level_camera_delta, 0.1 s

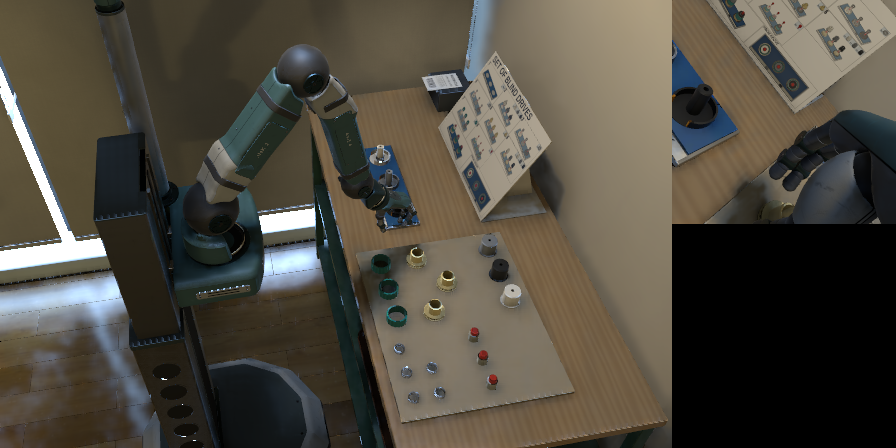R 130 1318 1258, 0 100 1, 90 0 44, 38, tips 15 21 125, 24 73 126, 6 73 126. Base. Camera 1434, -1 72 69, 100 1 0

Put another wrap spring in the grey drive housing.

R519500444499514500499t500500500i500500500m500501500
